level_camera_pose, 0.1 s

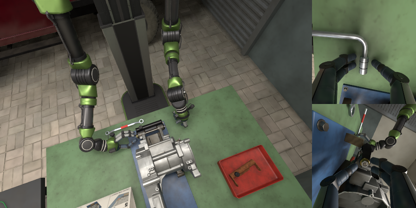R -166 818 197, 95 0 32, -15 -88 45, 30, tips 0 -24 146, 12 23 147, -12 23 146. L 104 886 316, 0 100 0, 49 0 -87, 34, tips 0 26 145, 12 -26 147, -12 -25 147. Base. Camera 1682, -4 90 44, 100 5 0
R458705299595500532485412545030t500500500i500500500m500500500 L526721329500600500549500413034t500500500i500500500m500500500 B500500500

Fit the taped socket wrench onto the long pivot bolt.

R459705299595500532485412545030m500499500 L526722329500600500549500413027t500495499i500504500m500504499
